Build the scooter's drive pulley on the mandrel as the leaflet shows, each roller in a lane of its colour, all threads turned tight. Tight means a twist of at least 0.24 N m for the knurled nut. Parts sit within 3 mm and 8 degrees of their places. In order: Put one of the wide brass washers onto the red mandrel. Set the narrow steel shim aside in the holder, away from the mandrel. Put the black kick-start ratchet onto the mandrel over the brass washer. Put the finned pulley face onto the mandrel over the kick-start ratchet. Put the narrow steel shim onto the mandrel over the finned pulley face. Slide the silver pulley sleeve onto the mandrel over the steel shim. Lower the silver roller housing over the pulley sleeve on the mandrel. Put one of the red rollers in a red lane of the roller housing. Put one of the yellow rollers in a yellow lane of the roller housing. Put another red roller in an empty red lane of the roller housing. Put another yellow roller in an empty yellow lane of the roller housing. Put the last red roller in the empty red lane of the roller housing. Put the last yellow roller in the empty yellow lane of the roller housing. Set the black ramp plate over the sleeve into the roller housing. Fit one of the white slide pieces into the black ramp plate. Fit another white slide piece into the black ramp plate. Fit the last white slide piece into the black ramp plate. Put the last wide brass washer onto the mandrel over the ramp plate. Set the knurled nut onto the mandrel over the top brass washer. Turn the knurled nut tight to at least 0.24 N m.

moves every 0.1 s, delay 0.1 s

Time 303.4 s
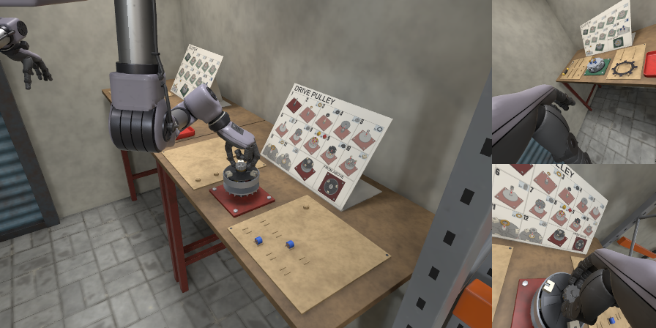C531 R498625456500600501600500492031t515521624i522565625m505568625r489540566l473538560e453561379 L307589546500600500493500400096t515512623i526395624m505394625r484394622l460398603e319549443

Ri500496500
Rt500506499i500498499m500496499
Rt501519496i499493497m500491497r500500497l500500498
Rt502530491i499487495m500486494l500500497
Rt502522494i499489497m500489496r500500497
R500500500500502500500r500500497l500500498
R500500500500509500500r500500497l500500498
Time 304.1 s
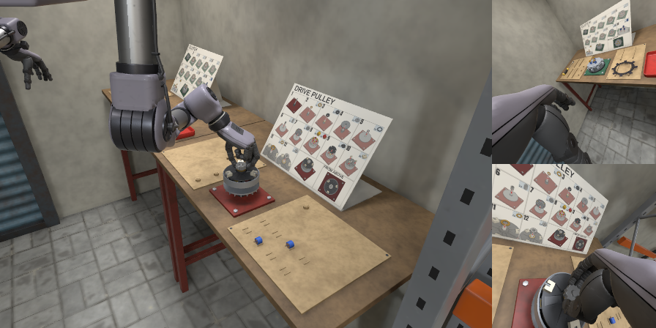C531 R497625456500600501600500492025t515525624i522563625m505567625r489540563l473538557e453561380 L307589546500600500493500400096t515512623i526395624m505394625r484394622l460398603e319549443

R500500500500517500500l500500498
R500500499500522500500t502522494i499489497m500488496r500500497l500500498
R500500499499523500500t504525492i499488496m500486495l500500498
R500500498499515500500t507528490i499487495m500484493r500501497l500501498
Rt509529490i499486495m500483493l500501498
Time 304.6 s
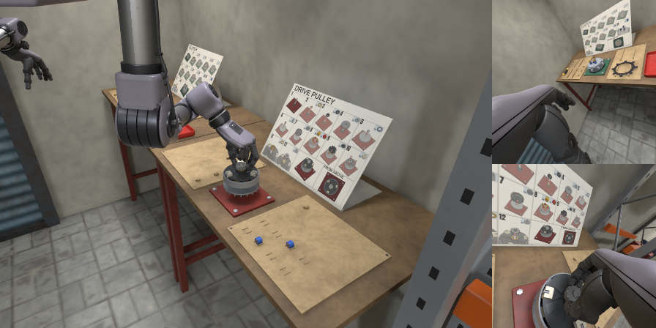C531 R498625456500600501593500462025t511526624i522562625m505568625r489540559l473538554e454562388 L307589546500600500493500400096t515512623i526395624m505394625r484394622l460398603e319549443

Rm500482493r500501498l500501498
Ri499488496r500501499
R499500497499503501500
R499500497499512501500t510530489r500501499l500501499
R500501497499520500500
